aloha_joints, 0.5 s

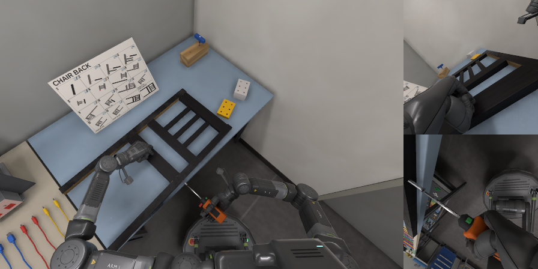R joints 55 17 -75 111 -89 67 -56, 221 150 11, -68 74 0, 5 5 -100, 0, tips 16 40 119, 22 55 121, 5 45 122, -13 50 121, -28 63 109. L joints 61 83 -66 89 144 -44 -70, 495 401 34, 21 -31 -93, -67 64 -37, 0, tips 21 -44 80, 17 -51 126, 6 -44 75, -10 -41 66, -22 -39 60. Torso joints 198. Base. Camera 182 220 930, 42 -7 -90, -2 -100 7
[1.064, 1.448, -1.147, 1.547, 2.508, -0.761, -1.216, 0.00, 0.021, -0.044, 0.080, 0.017, -0.051, 0.126, 0.006, -0.044, 0.075, -0.010, -0.041, 0.066, -0.022, -0.039, 0.060, 0.958, 0.300, -1.302, 1.930, -1.562, 1.162, -0.969, 0.00, 0.016, 0.040, 0.119, 0.022, 0.055, 0.121, 0.005, 0.045, 0.122, -0.013, 0.050, 0.121, -0.028, 0.063, 0.109, 0.198, 0.000, 0.000, 0.000]

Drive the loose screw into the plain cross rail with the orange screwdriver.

[1.046, 1.426, -1.172, 1.542, 2.483, -0.757, -1.219, 0.00, 0.021, -0.044, 0.081, 0.019, -0.041, 0.121, 0.006, -0.044, 0.075, -0.010, -0.041, 0.066, -0.023, -0.039, 0.061, 0.970, 0.295, -1.297, 1.922, -1.555, 1.171, -0.966, 0.00, 0.018, 0.070, 0.103, 0.020, 0.040, 0.115, 0.005, 0.037, 0.117, -0.012, 0.049, 0.120, -0.027, 0.060, 0.109, 0.197, 0.000, 0.000, 0.000]
